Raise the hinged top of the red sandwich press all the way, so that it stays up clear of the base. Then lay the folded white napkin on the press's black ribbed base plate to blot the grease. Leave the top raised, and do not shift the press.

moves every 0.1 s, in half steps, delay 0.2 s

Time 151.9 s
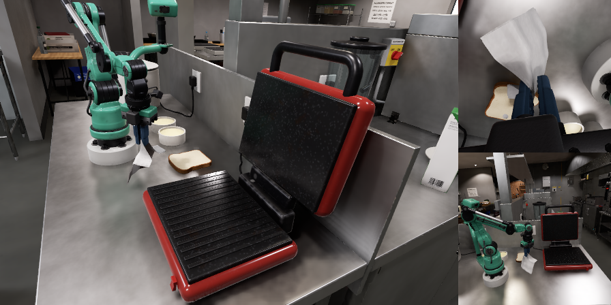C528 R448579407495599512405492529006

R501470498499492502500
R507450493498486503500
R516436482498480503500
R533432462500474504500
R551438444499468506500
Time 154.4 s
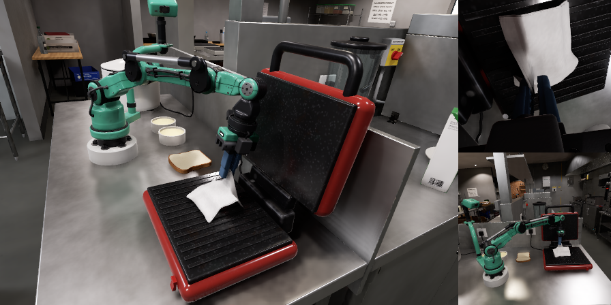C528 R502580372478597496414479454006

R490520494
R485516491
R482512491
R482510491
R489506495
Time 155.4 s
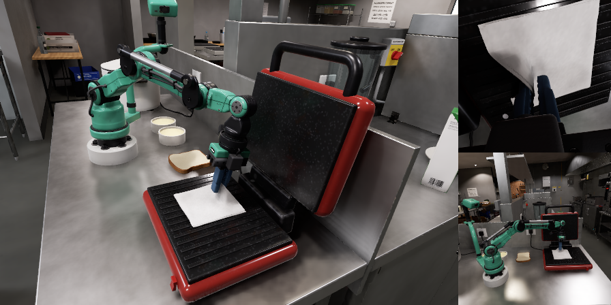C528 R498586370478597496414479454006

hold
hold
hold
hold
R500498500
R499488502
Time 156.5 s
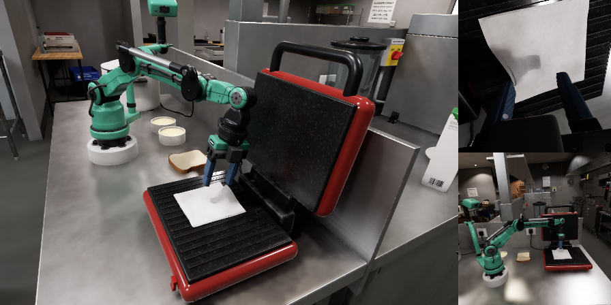C528 R496579371478598496414479454044

R445422546
R441430550500500500515
R443440547
R450452542
R461468532
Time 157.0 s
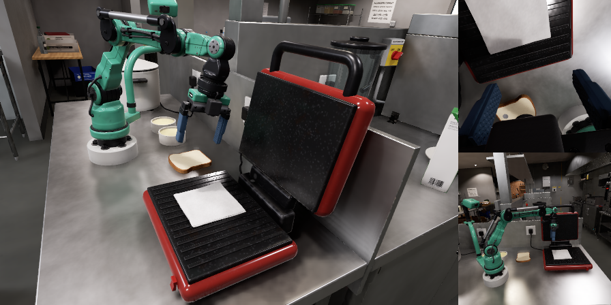C528 R483559382479598496414479454076

R475480522
R486490510
hold
hold
hold
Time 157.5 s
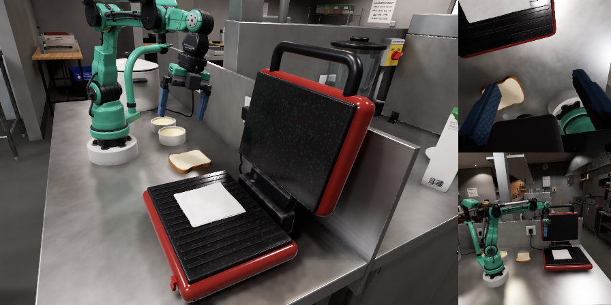C528 R476553388478598496414479454076

hold
hold
hold
hold
hold
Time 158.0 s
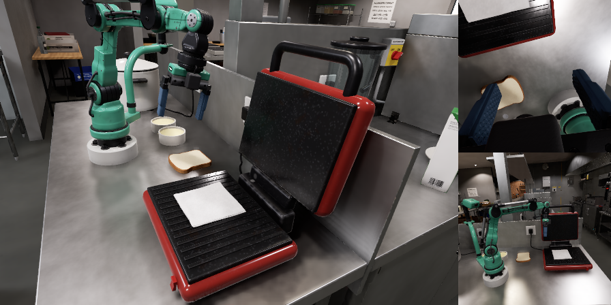C528 R476553388478598496414479454076

hold
hold
hold
hold
hold
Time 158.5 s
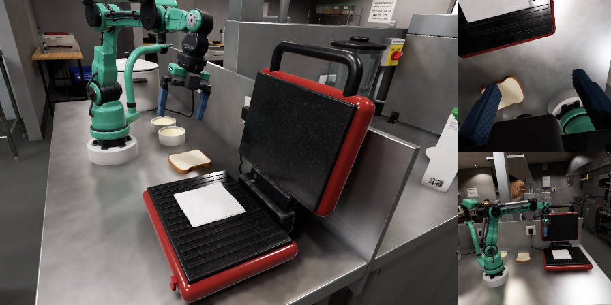C528 R476553388478598496414479454076

done
